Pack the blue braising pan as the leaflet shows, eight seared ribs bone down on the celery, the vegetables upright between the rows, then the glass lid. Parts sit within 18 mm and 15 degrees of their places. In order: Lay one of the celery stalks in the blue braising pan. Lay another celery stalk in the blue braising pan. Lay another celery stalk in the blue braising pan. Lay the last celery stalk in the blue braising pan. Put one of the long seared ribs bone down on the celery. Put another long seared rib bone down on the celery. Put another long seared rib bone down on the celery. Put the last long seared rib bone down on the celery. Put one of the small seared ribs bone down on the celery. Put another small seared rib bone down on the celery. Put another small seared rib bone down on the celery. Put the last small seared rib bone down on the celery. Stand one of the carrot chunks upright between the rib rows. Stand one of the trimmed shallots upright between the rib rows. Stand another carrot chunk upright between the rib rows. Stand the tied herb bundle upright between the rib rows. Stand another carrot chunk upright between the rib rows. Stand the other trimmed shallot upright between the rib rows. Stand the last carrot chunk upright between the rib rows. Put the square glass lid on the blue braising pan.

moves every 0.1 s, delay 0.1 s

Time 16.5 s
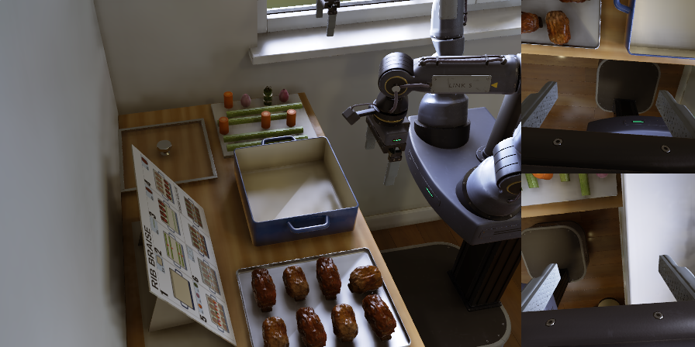C543 R546702630500600500481500598110e621634610 L562702472500600500481500598110e638633455

L500501497 B549538505
B546535505
B542532505
B534526504
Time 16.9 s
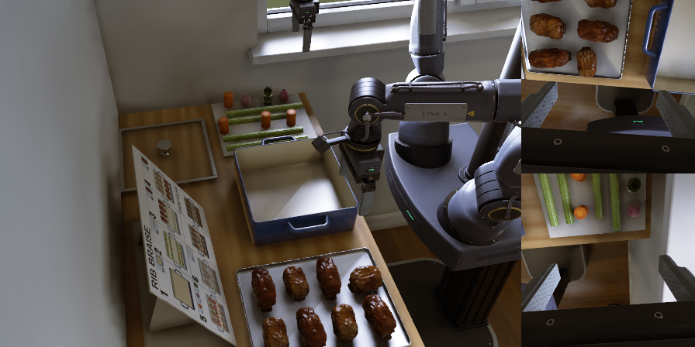C543 R527702608500600500479500598110e603634591 L546702451500600500480500598110e623633436

B526519502
B515511501
hold
hold
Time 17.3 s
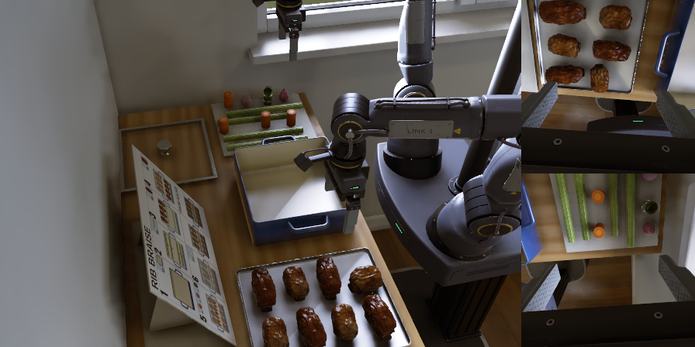C543 R521702601500600500479500598110e597634583 L540702443500600500479500598110e617633429

hold
hold
hold
hold
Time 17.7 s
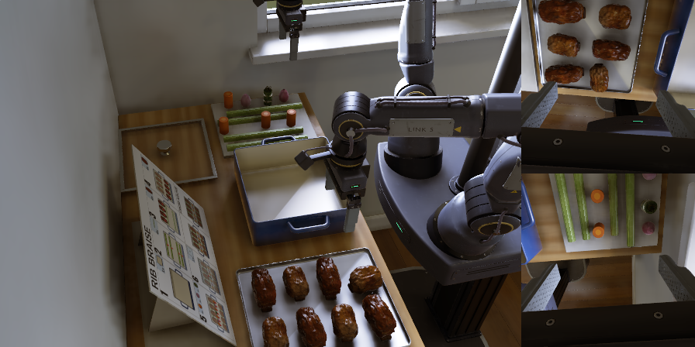C543 R521702601500600500479500598110e597634584 L540702444500600500479500598110e617633429

hold
R499506495500500500460
R497516490500500500460
R493528482500500500460
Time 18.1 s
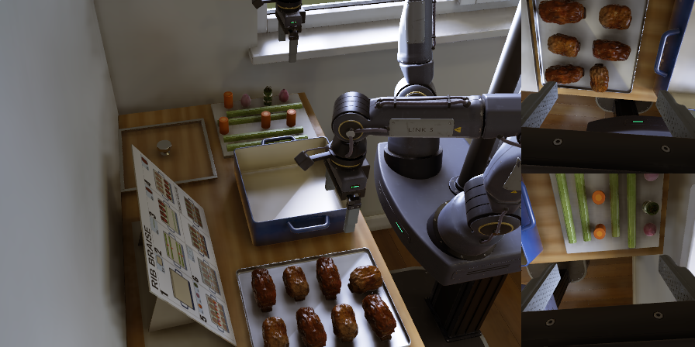C543 R520705599501600500479500598110e596634584 L541702444500600500479500598110e617633429

R490538475
R488546470500501501460
R487550468500501501460
R486551467500500501463
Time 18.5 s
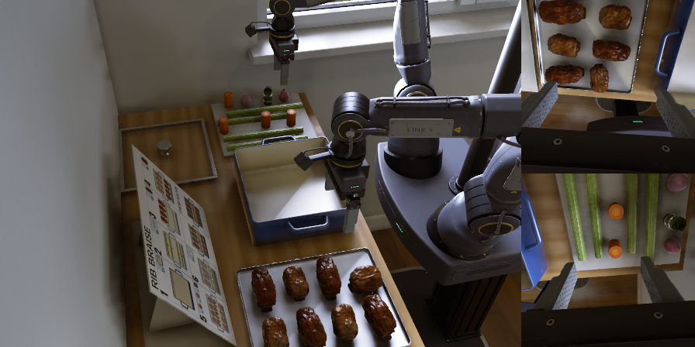C543 R514727586500600500480500598049e587636585 L541702444500600500479500598110e617633429

R486551467500500500500
R487548469
R489543472
R492532478
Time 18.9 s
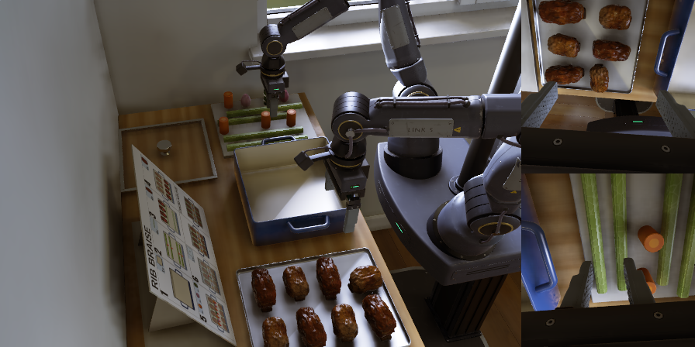C543 R509745575501600500480500598033e571641584 L540702444500600500479500598110e617633429

R495519487
R498509494
R501502498
R501499500500500501500
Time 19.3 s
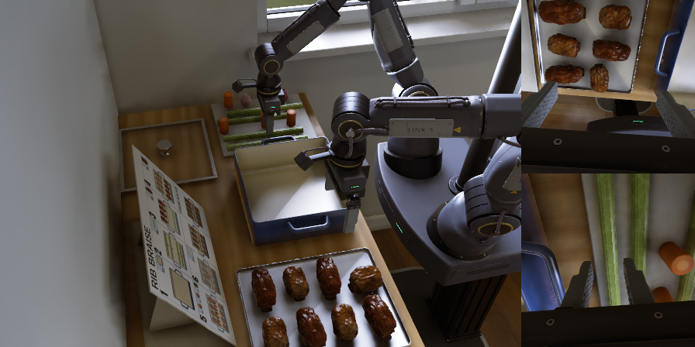C543 R507751571501600500480500598033e567643583 L541702444500600500479500598110e617633429

hold
R501499500
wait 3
R502498500
hold
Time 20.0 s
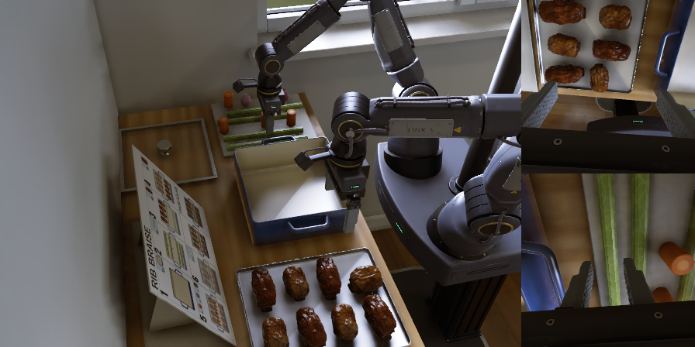C543 R507751571500600500480500598033e567643583 L541702444500600500479500598110e617633429

hold
hold
R501507500
R501516500500501500500
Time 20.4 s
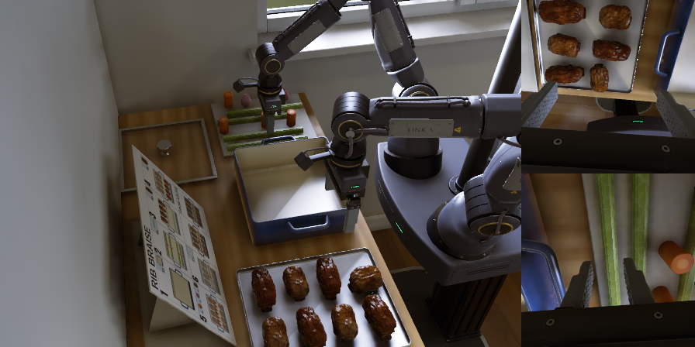C543 R507752571500600500480500598033e567643583 L541702444500600500479500598110e617633429

R501525500
R500530500
R501526500
R501519500500500500482
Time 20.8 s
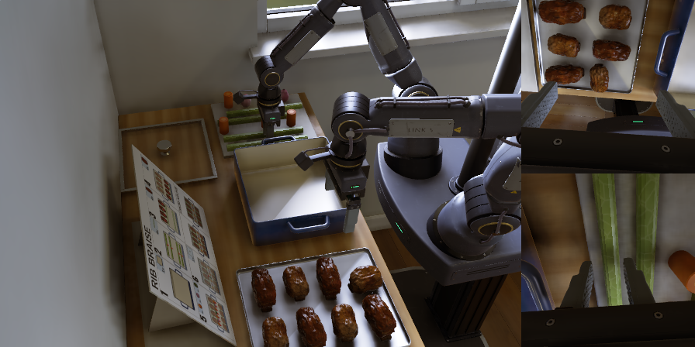C543 R507763571500600500481500598033e560647583 L540702444500600500479500598110e617633429

R501509500
hold
hold
hold
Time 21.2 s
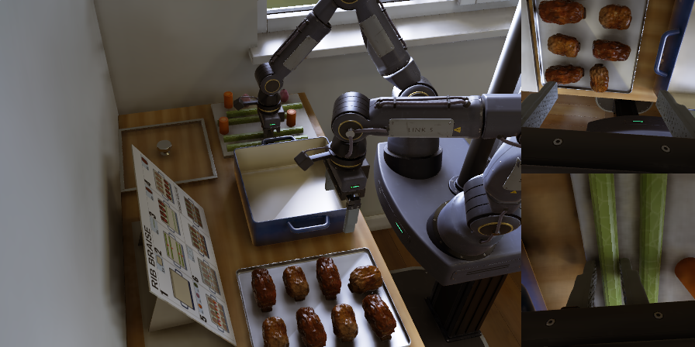C543 R507766571500600500481500598020e558649583 L541702444500600500479500598110e617633429

hold
R501498500
R501490500500500500495
R501480500
R501465499
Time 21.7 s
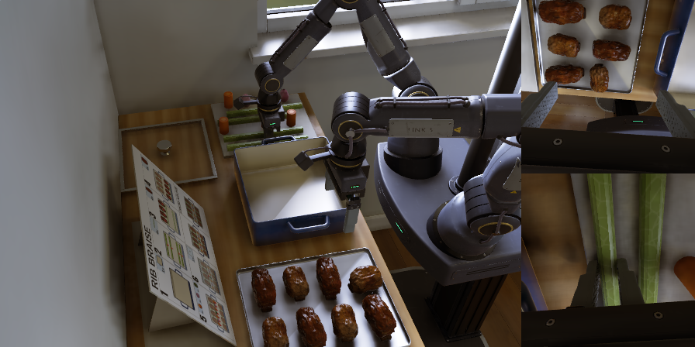C543 R507763571500600500481500598019e561647583 L540702444500600500479500598110e617633429

R501452498500498501500
R500445494501488501500
R499449487503477501500
R498466473504469501500
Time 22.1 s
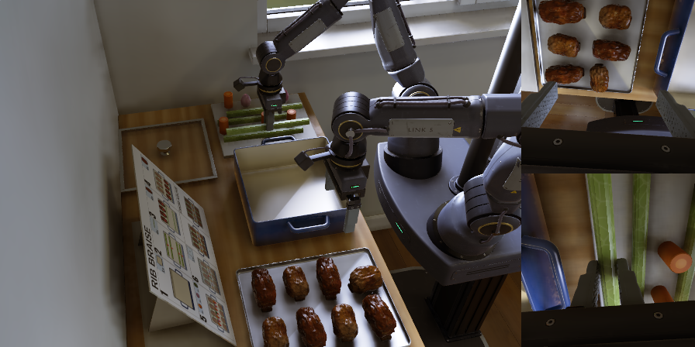C543 R507743569499600501469498595019e572640582 L541702444500600500479500598110e617633429

R497485460504465502500
R496496452504463503500
R496498451504463504500
R496499452503463504500
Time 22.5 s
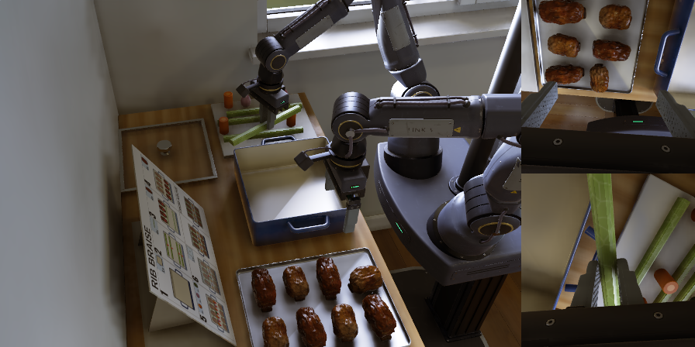C543 R505737552494600506427491567019e570640578 L540702444500600500479500598110e617633429

R496499450502462504500
R496500449501464505500
R496500448500465505500e482508490
R496503447500467504500
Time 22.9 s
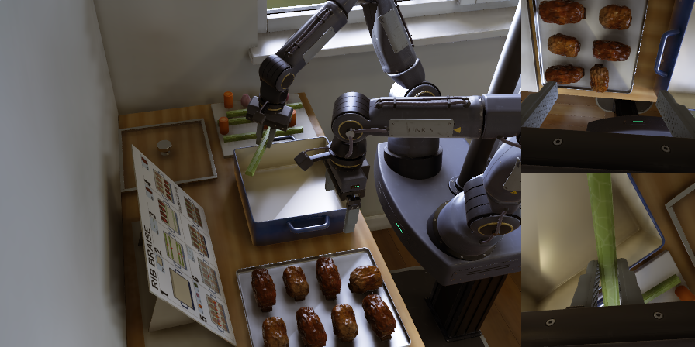C543 R503737531485599503403484518019e563642574 L541702444500600500479500598110e617633429

R496507449500471504500
R498508461499481503500
R499506474499489502500
R500502488499495501500
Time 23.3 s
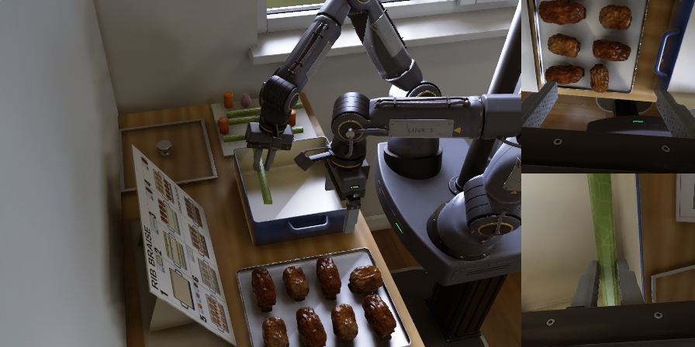C543 R501740511480598496404480481019e555646568 L541702443500600500479500598110e617633429

R501500497
hold
hold
hold
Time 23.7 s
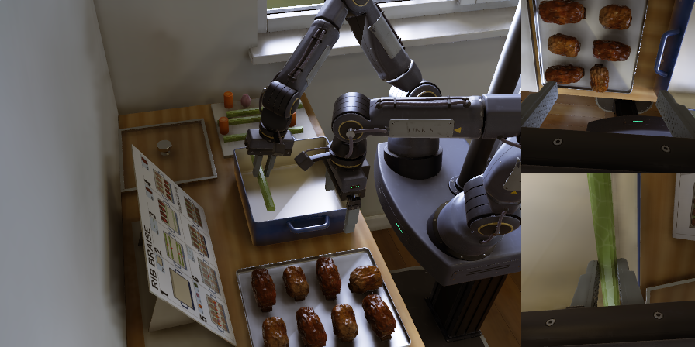C543 R501741510480598495404479480019e555646567 L541702444500600500479500598110e617633429

hold
R499508500
R497519499
R497531499
R497538499
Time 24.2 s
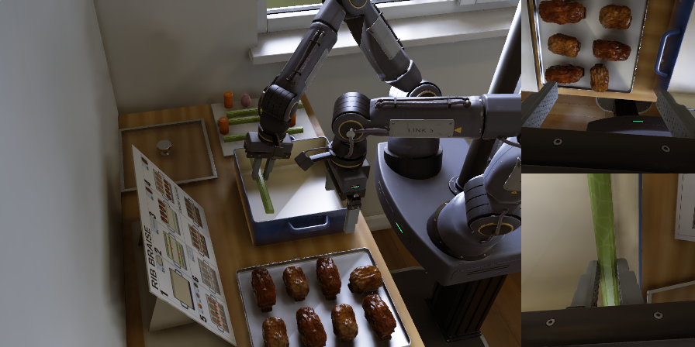C543 R500746509480598495404480480019e551649565 L541702444500600500479500598110e617633429

R497541499
R498539499
R499530500
R499520500500500501510
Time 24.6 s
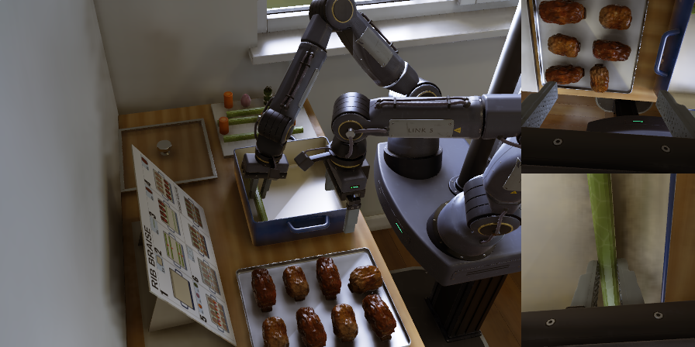C543 R498763509480598496404480480019e543656561 L540702443500600500479500598110e617633429

R500509500500500501507
R501502500500500500500
hold
R501498501
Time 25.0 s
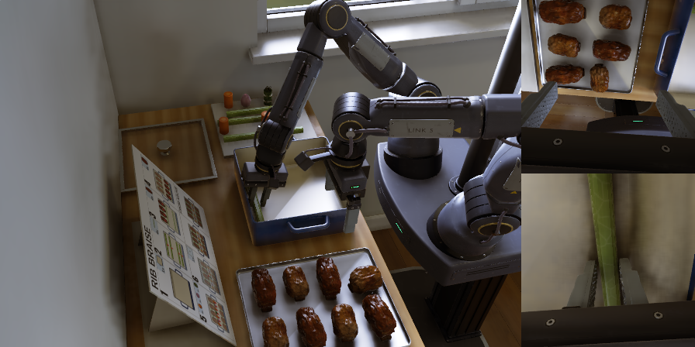C543 R498767509480598495404479480029e542657559 L541702444500600500479500598110e617633429

R502490501
R503478501
R504461501500503500500
R505448503501507499500
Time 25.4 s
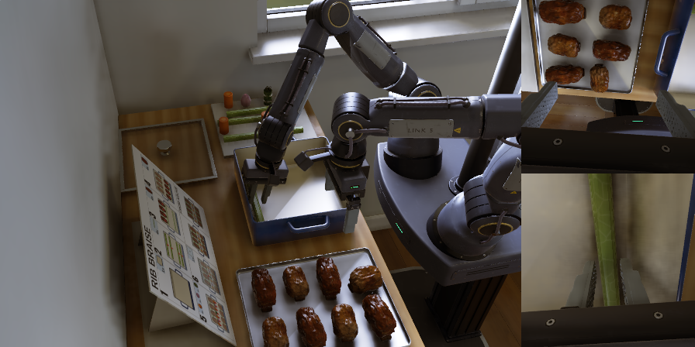C543 R499761509480598496404479481026e547652562 L541702443500600500479500598110e617633429

R506442510501515498500
R506444520500524497512
R504463539499532496500
R502484558499536495500
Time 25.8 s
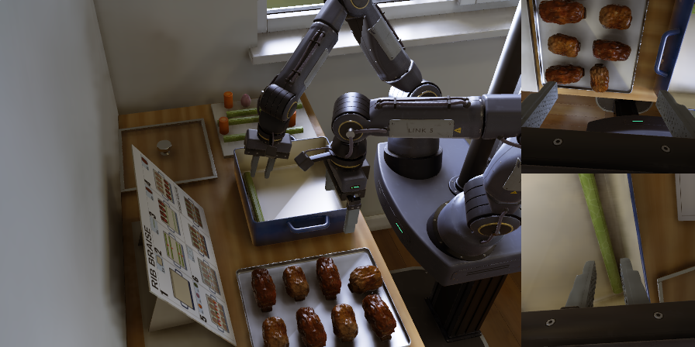C543 R501737518483599502402483514026e559643568 L541702443500600500479500598110e617633429

R502498567499537494500e516495524
R501499569498539495500
R501500569498539495500
R501500568497538496500
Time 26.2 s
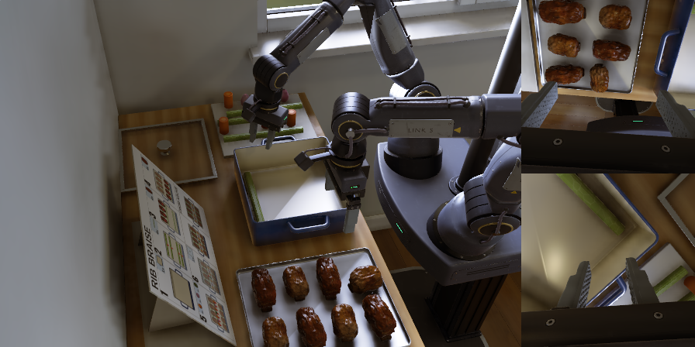C543 R501736543492600505420490559038e566641577 L540702444500600500479500598110e617633429

R501504567497537497500
R501510563497535497500
R501523553497530498500
R501534542497525499500
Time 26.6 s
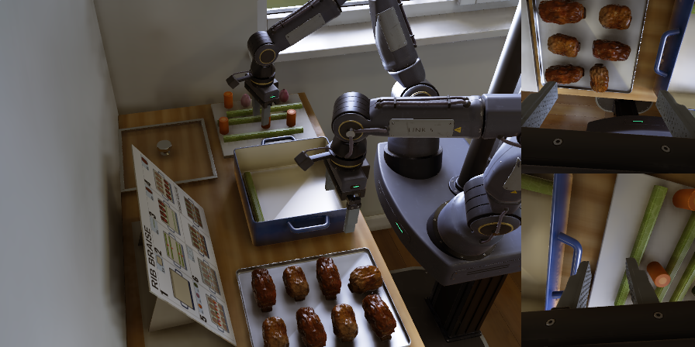C543 R501740571499600503461497592038e568642583 L541702444500600500479500598110e617633429

R501532527498516500500
R501523517499509500500
R501511506
R501503502
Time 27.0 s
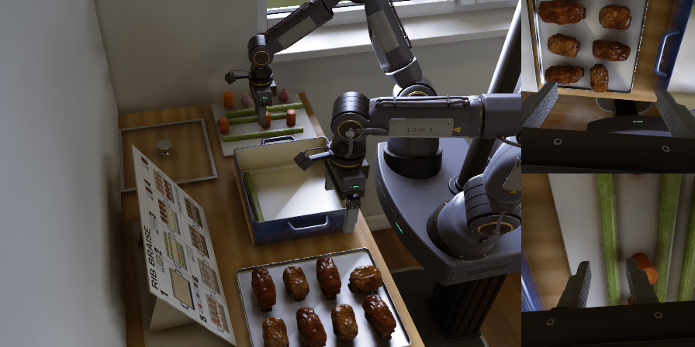C543 R501752582500600500482500598038e564646586 L540702444500600500479500598110e617633429

hold
hold
R501506499
R501514500
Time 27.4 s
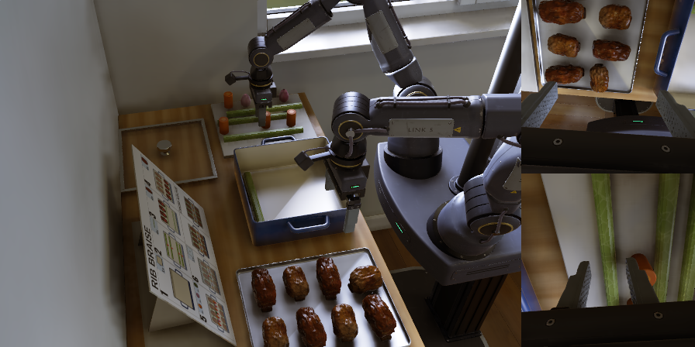C543 R501753582500600500482500598038e563646586 L541702444500600500479500598110e617633429

R501523500
R500528500
R501525500
R501517500500500500477
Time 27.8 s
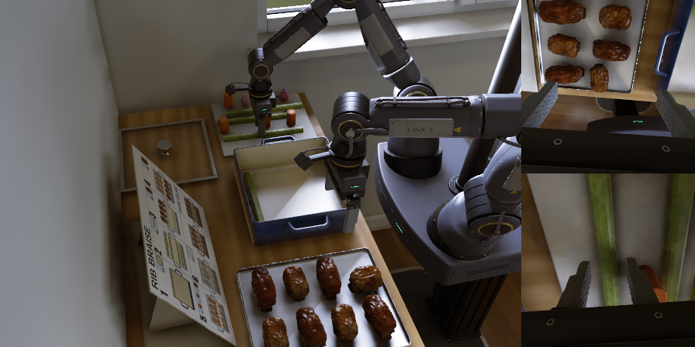C543 R501765582500600500481500598038e558650586 L540702444500600500479500598110e617633429

R501508500
hold
hold
hold
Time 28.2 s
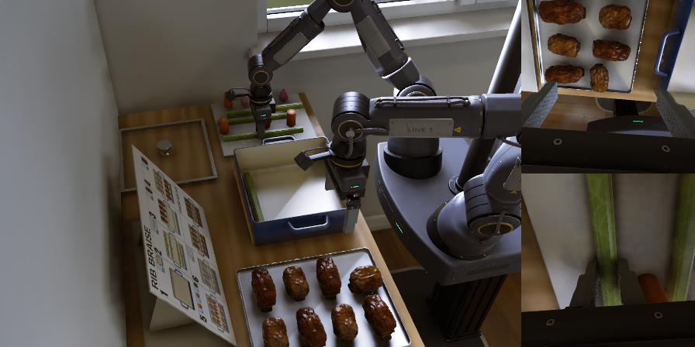C543 R501766582500600500481500598020e556652586 L541702444500600500479500598110e617633429

hold
R501498500
R501490500500500501495
R501479499
R501463499
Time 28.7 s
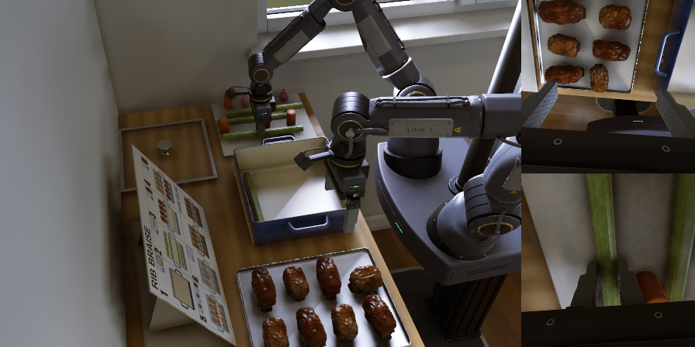C543 R501762582500600500482500598020e559649586 L540702444500600500479500598110e617633429

R501451498500498500500
R502444491500488500500
R504447480500476499500
R507466462501467499500
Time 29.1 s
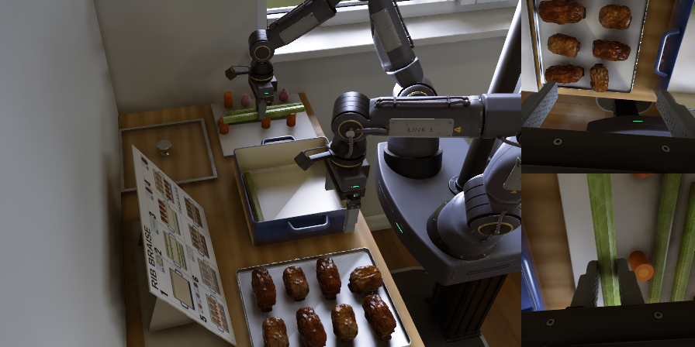C543 R502741578500600500464500593019e570642585 L541702444500600500479500598110e617633429

R509487446501464500500
R510498439500462500500
R510499440499462500500
R510500441500461500500
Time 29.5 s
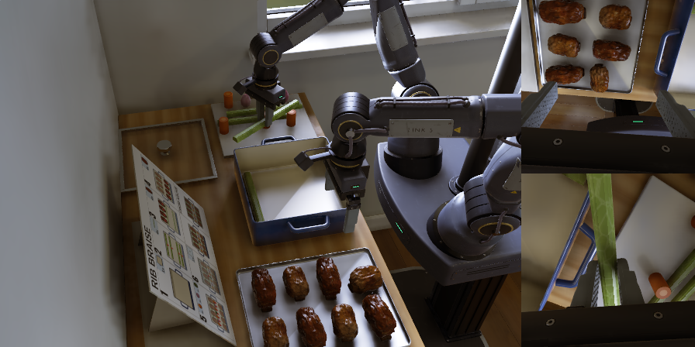C543 R505737554500600500420500561019e569641581 L540702444500600500479500598110e617633429

R510499442500462500500
R511500439499462500500e481507488
R510500439499464500500
R510504440500468500500
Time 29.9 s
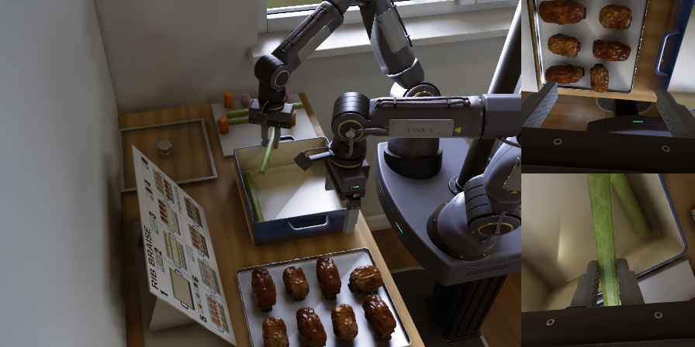C543 R509738528500600500400500508019e561643575 L541702444500600500479500598110e617633429

R509507447500474500500
R507509459499482500500
R505507475499490500500
R503503488
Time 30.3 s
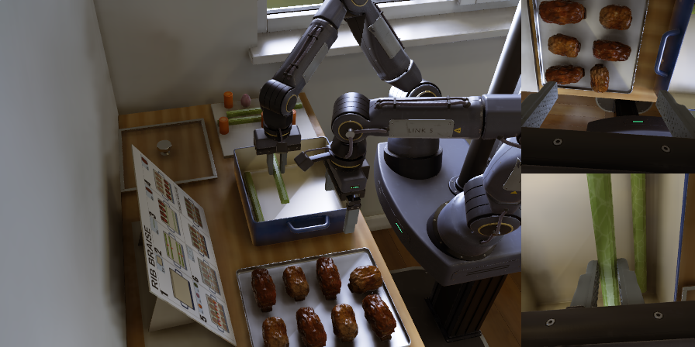C543 R512741510500600500402500479019e553647567 L541702443500600500479500598110e617633429

hold
hold
R501500501
R501501501
R501508501
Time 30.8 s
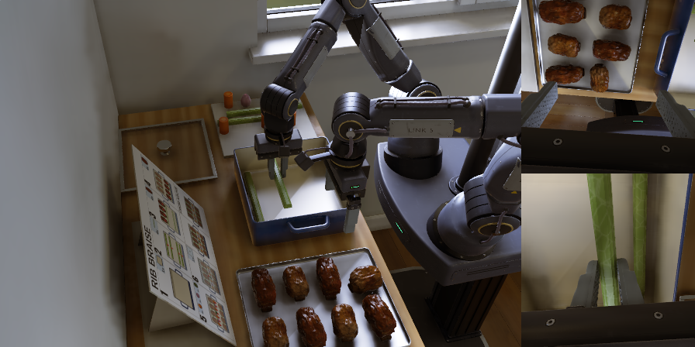C543 R512741509500600500402500480019e553647566 L541702444500600500479500598110e617633429

R500518501
R500530501
R501539501
R501542501500500501500
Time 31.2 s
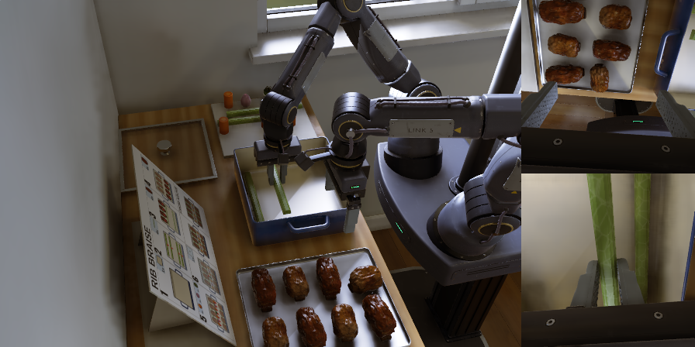C543 R512751509501600500402500480019e548652564 L541702443500600500479500598110e617633429

R501538500
R502530500
R501519500500500500510
R501509501500500500507
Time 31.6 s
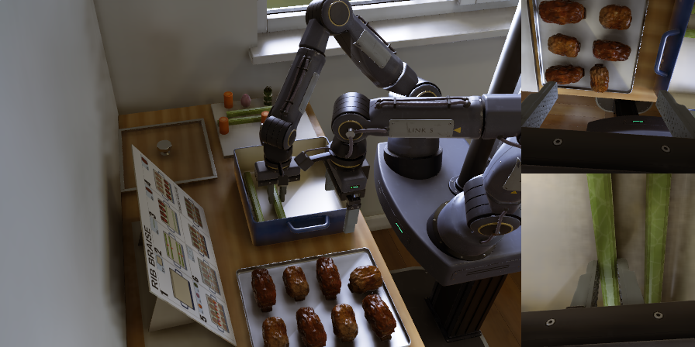C543 R512766509500600500402500480019e542657560 L540702443500600500479500598110e617633429

hold
hold
R501497500
R501490500
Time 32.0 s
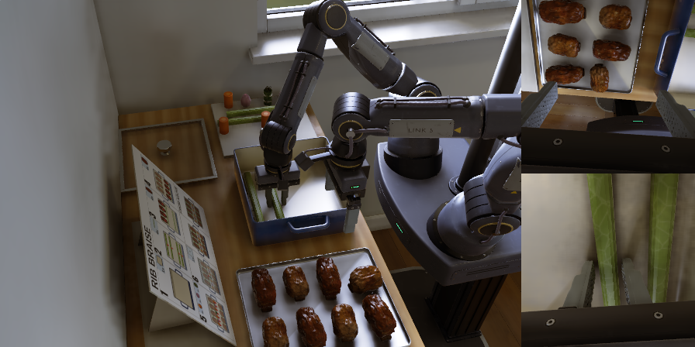C543 R512768510500600500402500480026e542657560 L541702444500600500479500598110e617633429

R501480500
R501465500500501500500
R500452501500503500500
R500443504500510500500
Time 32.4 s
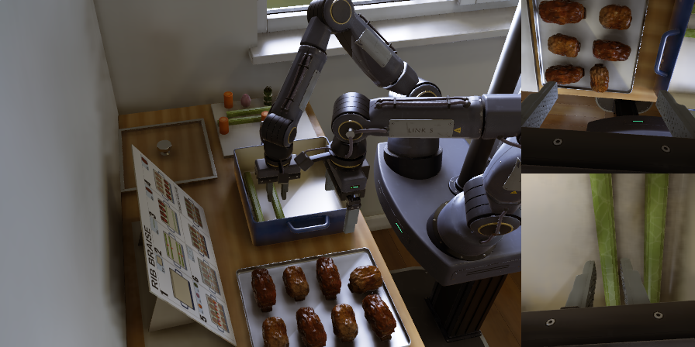C543 R512757510500600500402500481026e548651563 L541702443500600500479500598110e617633429

R499444511500517500507
R495459531500523500500
R492480550500526500500
R490493562500529499500
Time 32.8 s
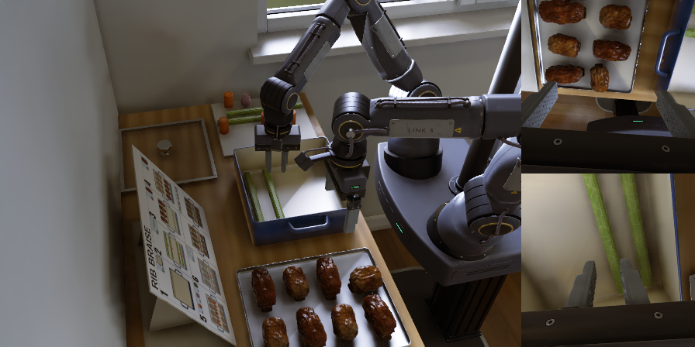C543 R510737518499600500400499508026e560643571 L541702443500600500479500598110e617633429

R489498564500529499500
R490500563500529500500
R490500564501530500500
R490499564501530500500
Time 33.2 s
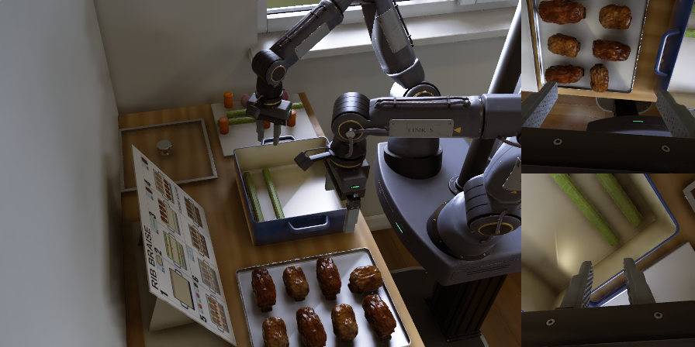C543 R506736545500600500413500549033e568641579 L541702444500600500479500598110e617633429

R489499564500530500500e507502515
R490500562500529500500e504504514
R490500562501528500500
R490505562501527500500
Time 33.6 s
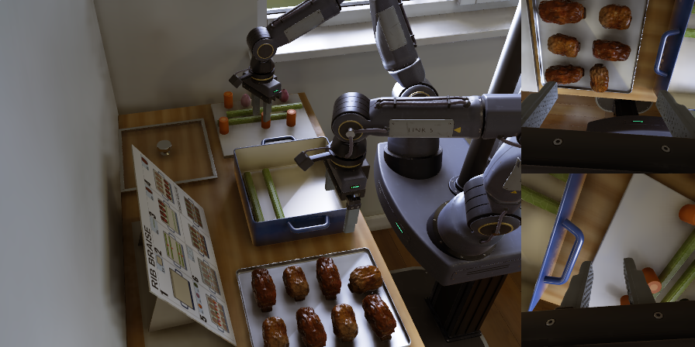C543 R501736572500600500442500582033e570642585 L541702444500600500479500598110e617633429

R490513558500525500500
R492525549500522501500
R495533536501517501500
R497531524501511500500
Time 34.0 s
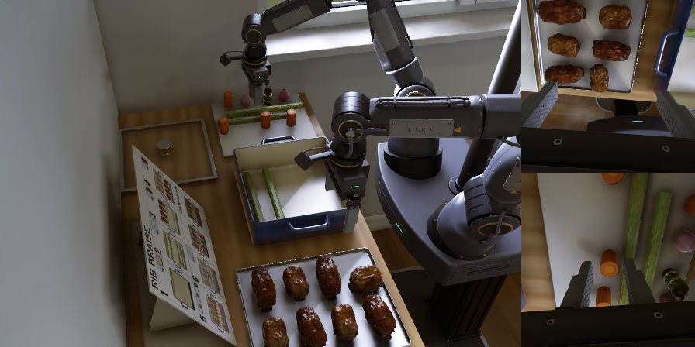C543 R497744595500600500474500597033e564648589 L541702444500600500479500598110e617633429

R498521514500506500500
R500510506
hold
R501499499
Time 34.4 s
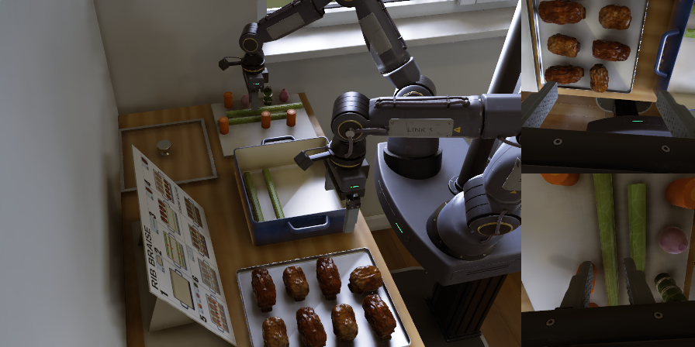C543 R496752601500600500482500598033e561650591 L540702444500600500479500598110e617633429

hold
R501500499
R501506499
R501513499
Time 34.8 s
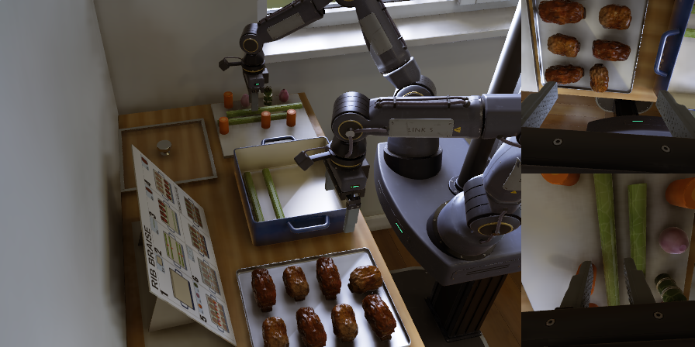C543 R496753601500600500482500598033e561651591 L541702444500600500479500598110e617633429

R501523499
R501528499
R501525500
R501517500501501501481
